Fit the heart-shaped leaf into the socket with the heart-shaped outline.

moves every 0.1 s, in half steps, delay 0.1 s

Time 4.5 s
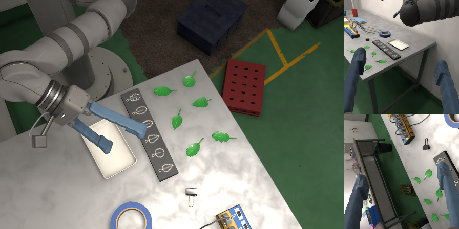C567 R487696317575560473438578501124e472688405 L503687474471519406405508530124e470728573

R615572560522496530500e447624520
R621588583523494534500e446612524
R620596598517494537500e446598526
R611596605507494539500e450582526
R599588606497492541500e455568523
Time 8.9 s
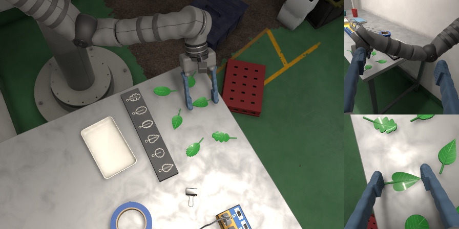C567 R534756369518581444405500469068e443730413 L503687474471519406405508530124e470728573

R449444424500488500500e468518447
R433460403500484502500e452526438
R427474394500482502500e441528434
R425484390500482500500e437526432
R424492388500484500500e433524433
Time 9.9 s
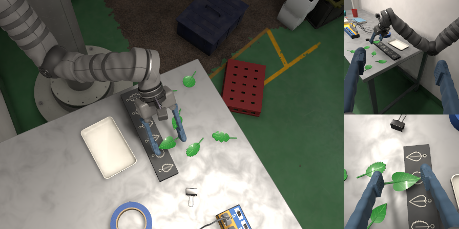C567 R506749328530581449414500448068e420738390 L503687474472519406405508530124e470728573

R458526439500484500500
R475528464498486500500
R486528480
R495520493
R498512498500498500500
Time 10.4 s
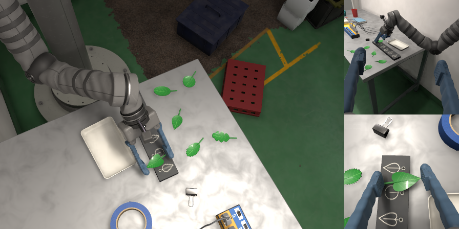C567 R501754320534581452419499441068e414739387 L503687474471519406405508530124e470728573

hold
hold
R500500500
hold
R500500500500500500510
R500500500500500500509
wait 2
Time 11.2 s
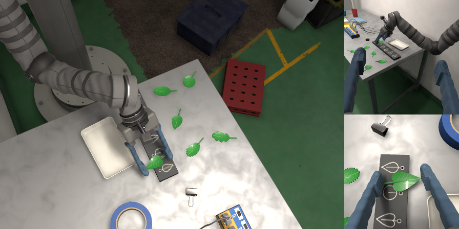C567 R501755320535581452420499441068e413740388 L503687474471519406405508530124e470728573

hold
hold
R500494500502500500500
R500486500506498499500
R496478499513496495500e499488472
R493476497525492493500e504484465
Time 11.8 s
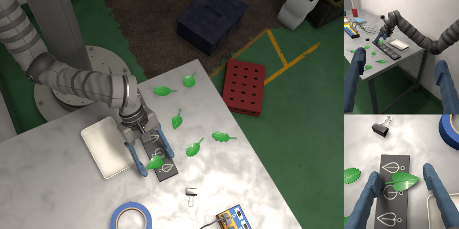C567 R501754320536582455420502440077e413739386 L503687474471519406405508530124e470728573

R487478496537490491500e512482467
R485480495543488490500e523480473
R483482495544488488460e526478475
R480484493544488488460e525476471
R478490492546488487460e523474469
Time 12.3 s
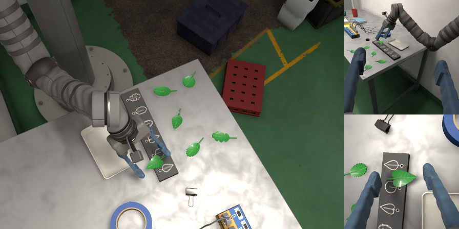C567 R498750319544588482426525438077e417735380 L503687474472519406405508530124e470728573

R476494492546486487500e520472466
R476500492546486487460e518472464
R478506492544486488471e515470463
R480512493545488490500e513470463
R485514497545488490500e515466461
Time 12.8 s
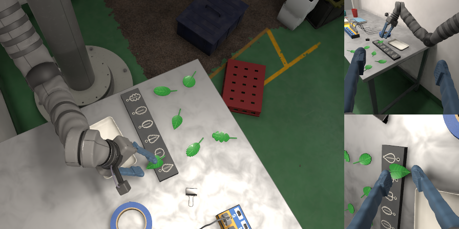C567 R493750318552585512434548442037e420731375 L503687474472519406405508530124e470728573

R490516500545488490500e515464461
R492516501544488488500e517460458
R496512503537490489500e514466465
R499508504523494494500
hold
